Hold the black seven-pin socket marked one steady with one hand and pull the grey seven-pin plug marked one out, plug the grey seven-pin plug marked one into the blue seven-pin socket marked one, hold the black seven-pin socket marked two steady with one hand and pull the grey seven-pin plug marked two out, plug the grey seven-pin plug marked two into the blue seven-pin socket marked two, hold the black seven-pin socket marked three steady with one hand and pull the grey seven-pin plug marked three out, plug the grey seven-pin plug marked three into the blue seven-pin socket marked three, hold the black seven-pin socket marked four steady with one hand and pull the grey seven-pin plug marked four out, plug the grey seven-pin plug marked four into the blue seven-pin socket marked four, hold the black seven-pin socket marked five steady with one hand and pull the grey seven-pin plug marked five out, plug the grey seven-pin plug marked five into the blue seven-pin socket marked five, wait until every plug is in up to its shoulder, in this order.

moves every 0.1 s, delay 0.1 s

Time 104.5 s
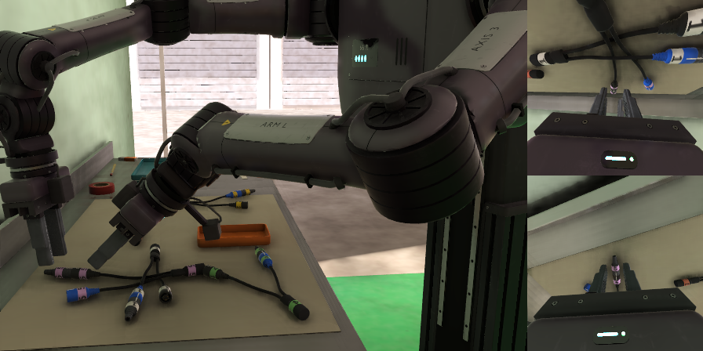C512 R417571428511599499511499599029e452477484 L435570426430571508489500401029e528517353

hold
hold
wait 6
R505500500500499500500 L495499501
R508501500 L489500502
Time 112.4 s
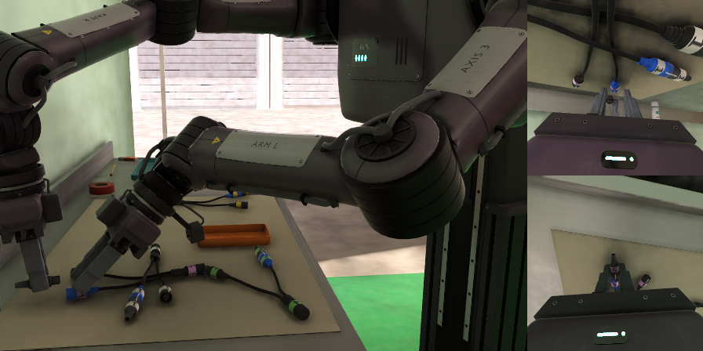C512 R421572408510599504464500593015e459478461 L432574411435571472540500408029e528523361

R504499497500497500500 L501506500
R504499500500498500500
hold
R502499501
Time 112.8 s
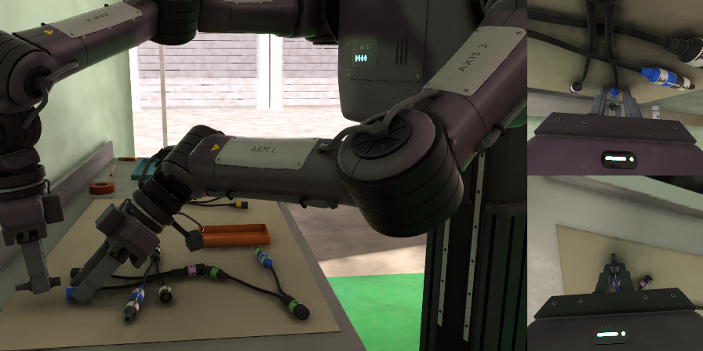C512 R422572407510599504460500592015e460478459 L431576410435571472540500408029e527523362

L501499500500500500471
hold
hold
hold
hold
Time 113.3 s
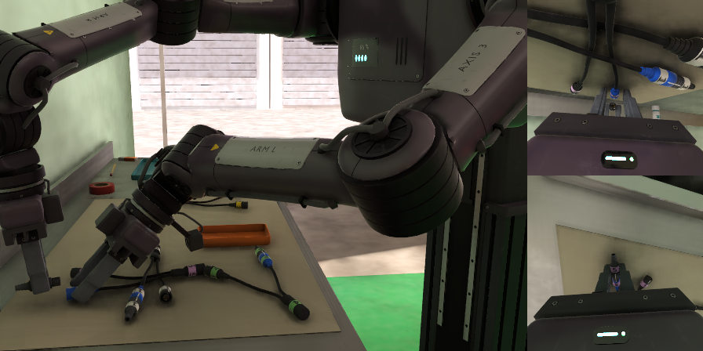C512 R422572407510599504460500592015e460478459 L431576410435571472540500408025e527523362

hold
hold
R502501501
R503503502 L501498500
R504505502
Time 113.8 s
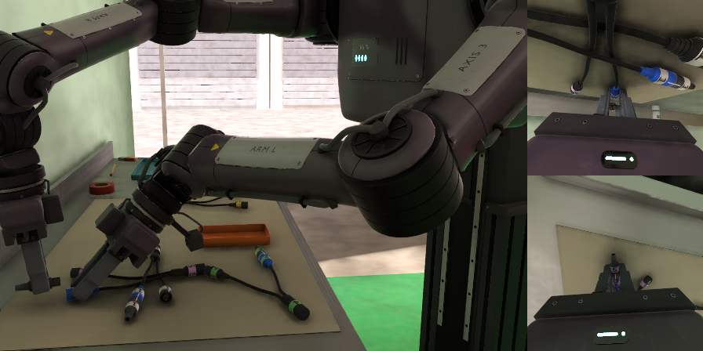C512 R422572407510599504460500592015e460478459 L431576411435571472540500408016e527523362

R504506502 L501497500
R503505501
R503504501
R503502501
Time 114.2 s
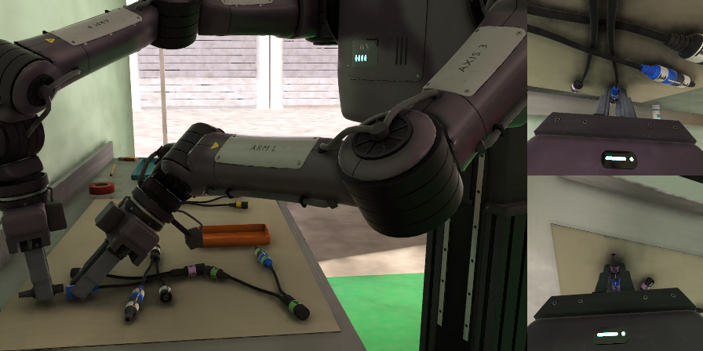C512 R422575407510599504460500592015e459479459 L431575411435571472540500408016e528523362

R502501501
hold
hold
hold
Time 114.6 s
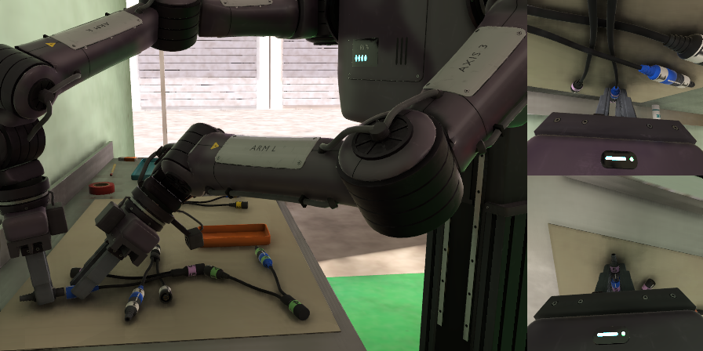C512 R422576407510599504460500592015e460480459 L431575410435571472540500408016e528523362

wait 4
R502500500
R502500499500500501500
hold
hold
R503499501
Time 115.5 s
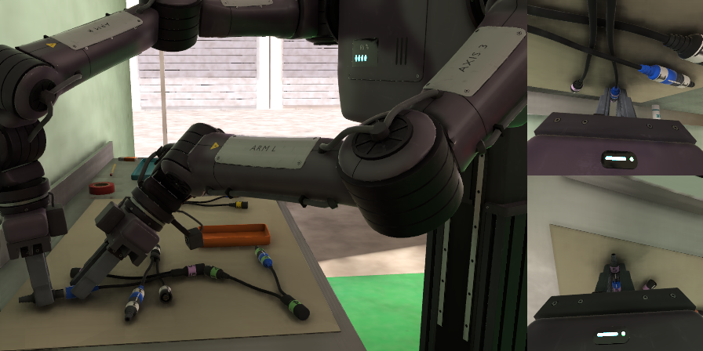C512 R422577406509599504460500592015e460480459 L431575410435571472540500408016e528523362

R504499502
R505499502
R506499503
R507499503500500499500
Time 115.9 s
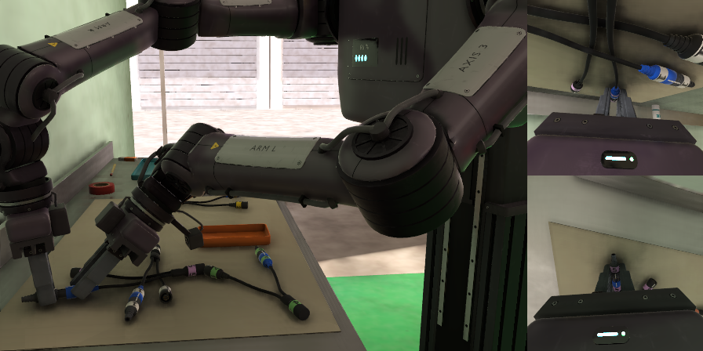C512 R423577407509600504460500592015e459480460 L431575411435571472540500408016e528523362

R507499503501500498500
R506499502
hold
hold
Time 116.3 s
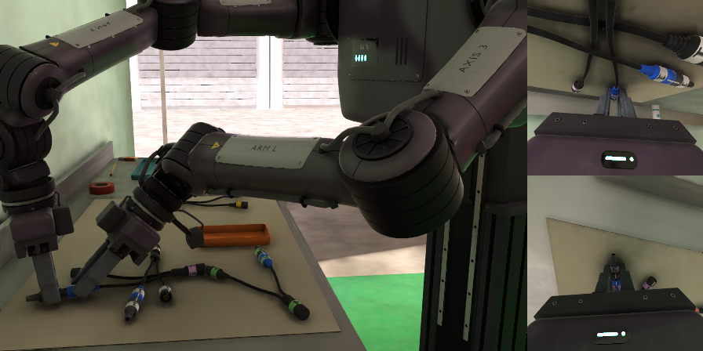C512 R424577407510599504460500592015e459480461 L432575411435571472540500408016e528523362

R507499503
R510498504501500497500
R513498505 L500500498500500501500
R516499505502499496500
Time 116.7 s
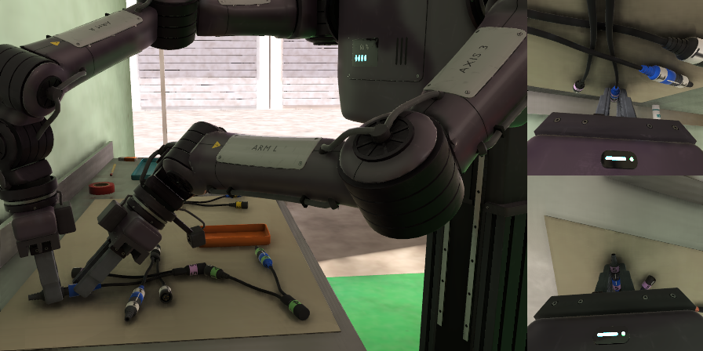C512 R425576408511599504460500592015e458479462 L432575411435571472539500408016e528523362

R516499505502499495500
R517498505502500495500
R516499505502500495500 L495501495
R515499505
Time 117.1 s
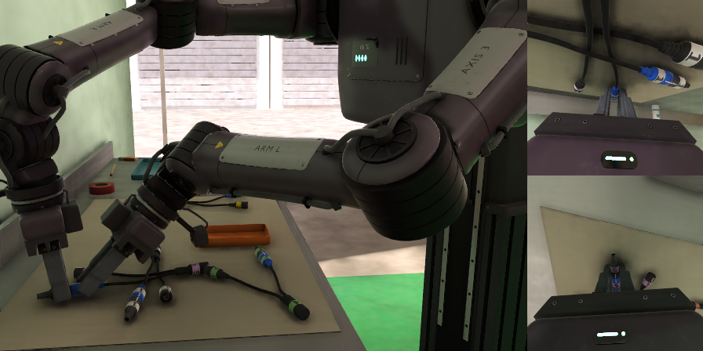C512 R427576409512599505460500592015e458479463 L433575412435571473539500408016e528524362

hold
hold
R509499501502500497500
R504500499501500499500
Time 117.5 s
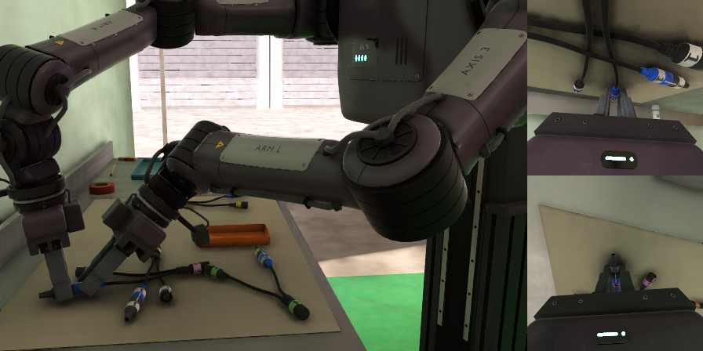C512 R428576409512599505460501592015e457479464 L433575412436572473539500408016e529524362

R500500498500499501500
R497500497499499502500
R496499498499500502500
R497499499
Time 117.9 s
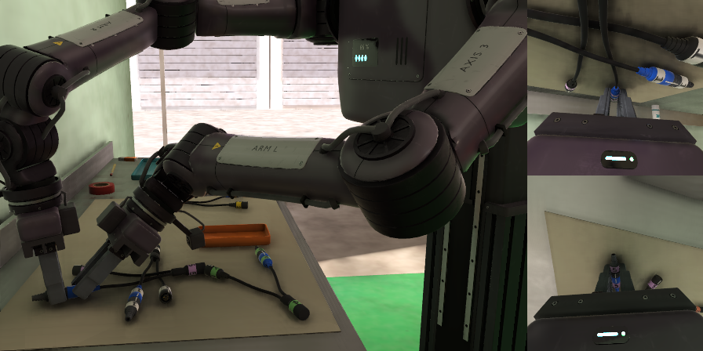C512 R426577408510599504459501591015e458479463 L432575410435571472540501408016e528523361

R498499500
hold
hold
hold
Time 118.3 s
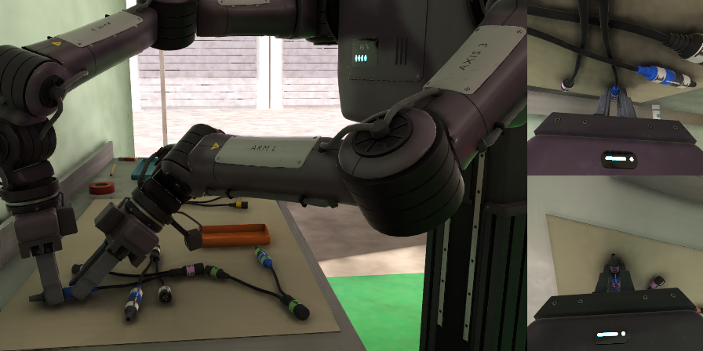C512 R425577407510599504460501591015e458480462 L431575410435570472540501408016e527522361

R501500502500500500500 L503500501
R503500502500500499514 L503500501500500499514
R503500502500500499508 L502500501500499499506
hold
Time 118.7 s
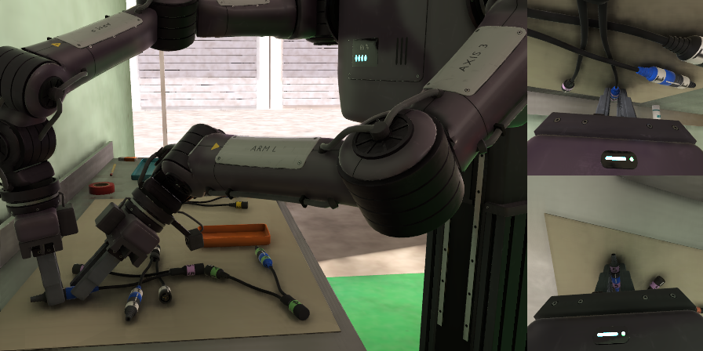C512 R426577408511599504460501591015e458480462 L431576411435571472540500408016e528523362

hold
hold
hold
hold
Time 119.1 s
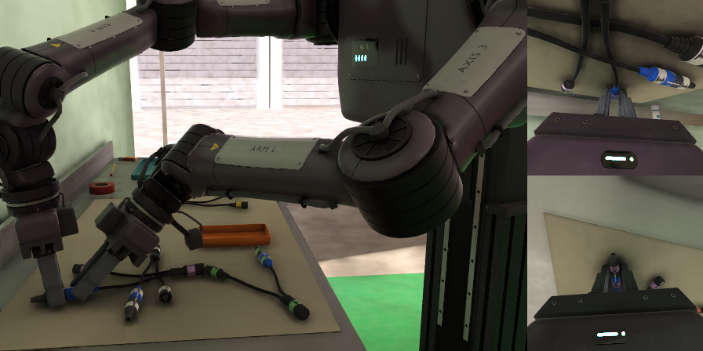C512 R426577408511599504460501591023e458480462 L431576411436571472540500409018e528523362

hold
R502498501 L502498500
R502494501 L502494500
R502489501500500501500e499493499 L501490499
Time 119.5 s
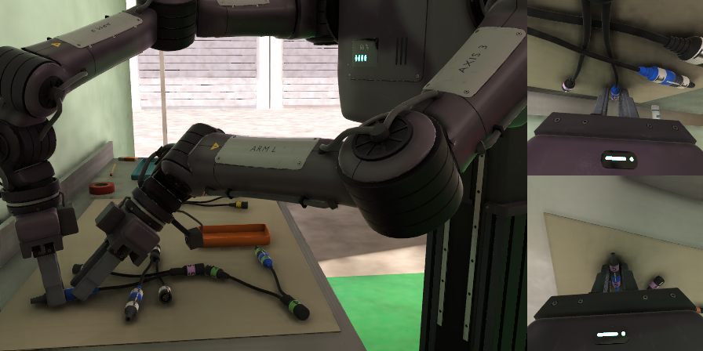C512 R426577408511599504460501591023e458480463 L431576411436571472540500408022e528523362

R502486502e500489501 L501487499500501501500
R502483502501501501537 L502483501500501501538
R501478500 L507478503
R499473499 L513473505
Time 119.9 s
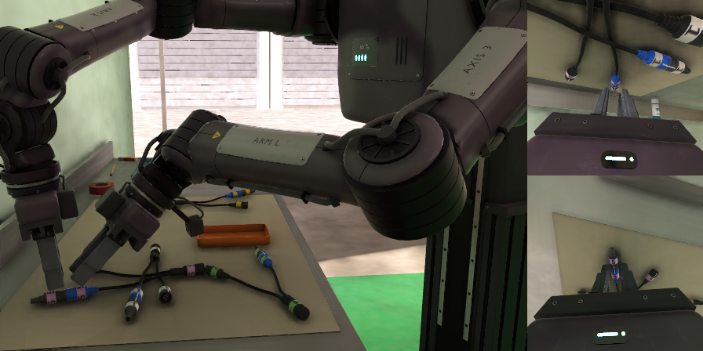C512 R426570408510599504460500592023e457475464 L432569411435571472539500408022e528523361

R498468499e503480496 L517468506
R498465499e505476494 L519465508
R498466499e506479493 L518467507
R498471499e506484493 L515472505
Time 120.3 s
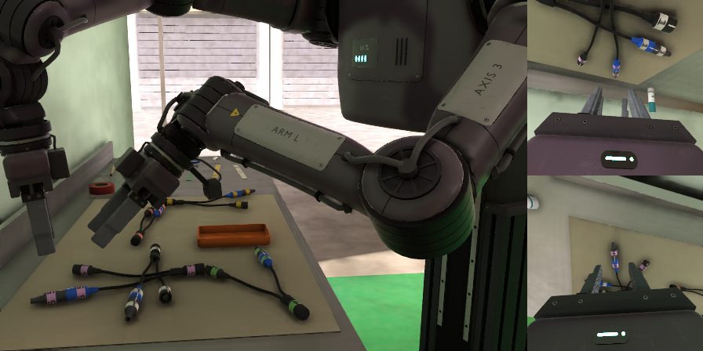C512 R424558408509599504460500592048e458466465 L438557413435571473539501408047e533529364

R499480500e505490493 L511480504
R499488500e504495494 L507487503
R500495500
hold
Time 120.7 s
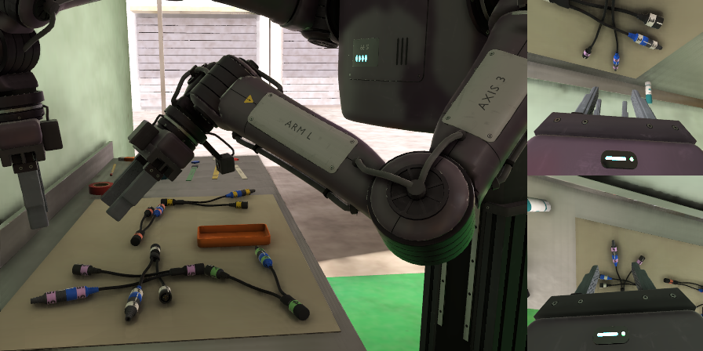C512 R423549407510599504460500592060e459460463 L443548415435571473539501408060e535533368

L501499500
R502499501
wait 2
L501499501
hold
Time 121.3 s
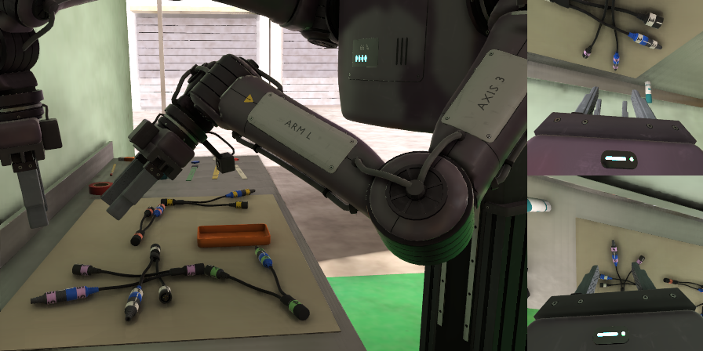C512 R423548407510599504460500592060e460460463 L443547415435571472539500408060e535533369

hold
hold
hold
hold
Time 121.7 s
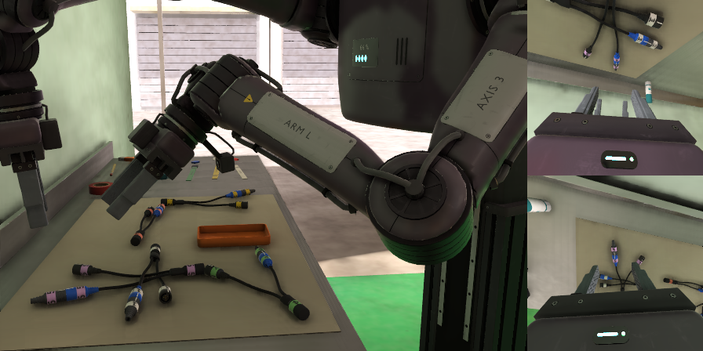C512 R423548407510599504460500592060e460460463 L443547416435571472540500408060e535533369

hold
hold
hold
hold
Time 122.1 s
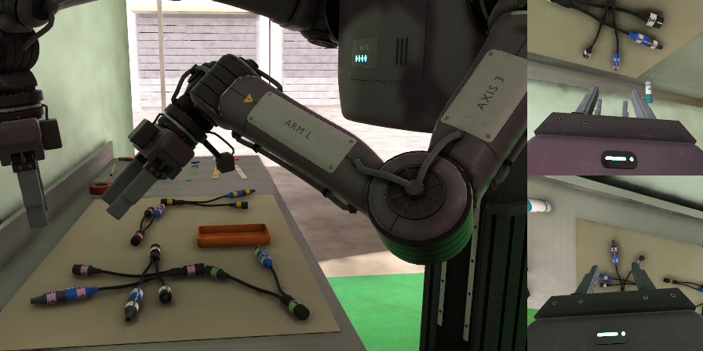C512 R423548407510599504460500592060e460460463 L443547416435570472539500408060e535533369

hold
hold
hold
hold
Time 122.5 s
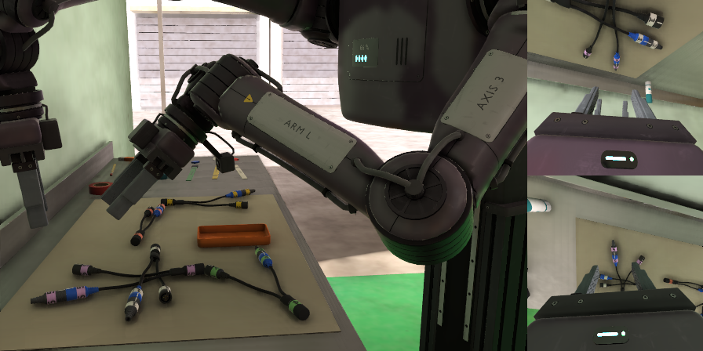C512 R423548407510599504460500592060e460460463 L443547416435571472539500408060e535533369

hold
hold
hold
hold
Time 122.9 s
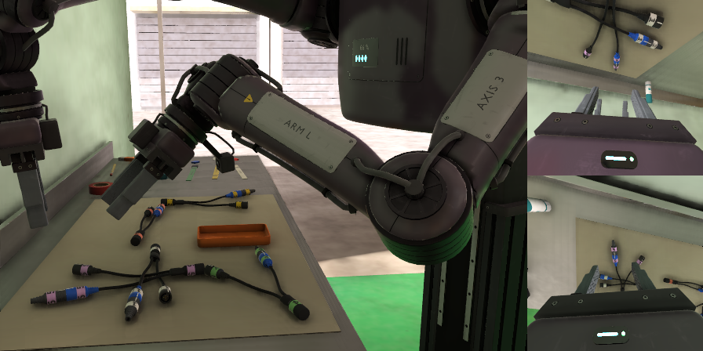C512 R423548407510599504460500592060e460460463 L443547416435571472539500408060e535533369

done
